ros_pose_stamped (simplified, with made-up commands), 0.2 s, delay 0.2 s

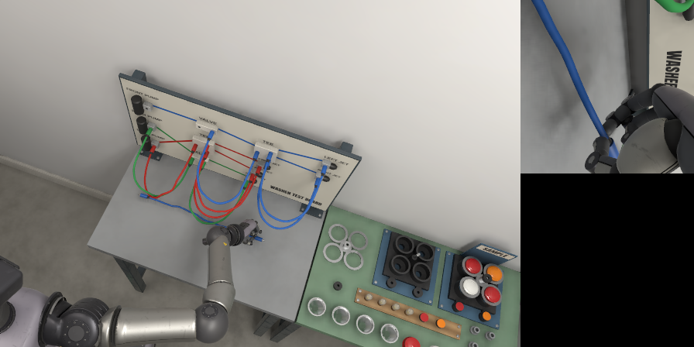R 443 -527 35, -16 -55 -82, 96 -26 -1, 0, tips 15 31 90, 16 47 91, 5 38 53, -8 36 47. Base. Camera -23 -455 1443, 45 -3 -89, 15 -98 11
pose: {position: {x: 0.4427, y: -0.5269, z: 0.0353}, orientation: {x: 0.757, y: 0.580, z: -0.241, w: 0.178}}
gripper: {position: 0.0000}
thumb: {thumb_x: 0.0148, thumb_y: 0.0314, thumb_z: 0.0897}
index: {index_x: 0.0162, index_y: 0.0467, index_z: 0.0912}
middle: {middle_x: 0.0054, middle_y: 0.0378, middle_z: 0.0529}
ring: {ring_x: -0.0081, ring_y: 0.0357, ring_z: 0.0470}
base: {forward: 0.0000, left: 0.0000, turn_left: 0.000}

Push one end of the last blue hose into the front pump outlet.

pose: {position: {x: 0.3797, y: -0.4869, z: 0.1492}, orientation: {x: 0.699, y: 0.622, z: -0.315, w: 0.156}}
thumb: {thumb_x: 0.0156, thumb_y: 0.0420, thumb_z: 0.0846}
index: {index_x: 0.0177, index_y: 0.0360, index_z: 0.0850}
middle: {middle_x: 0.0054, middle_y: 0.0376, middle_z: 0.0530}
ring: {ring_x: -0.0081, ring_y: 0.0351, ring_z: 0.0476}
base: {forward: -0.0001, left: 0.0000, turn_left: 0.000}
